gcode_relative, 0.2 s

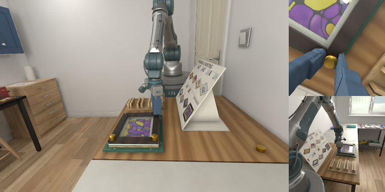R 563 -133 48, -8 -3 -100, -96 -27 8, 23. Base. Camera 1215 -95 352, -94 -13 -32, -11 99 -8

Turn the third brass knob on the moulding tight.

G91 G1 X0.1 Y4.6 Z0.0 A0.5 B0.1 C-25.0 S0.0
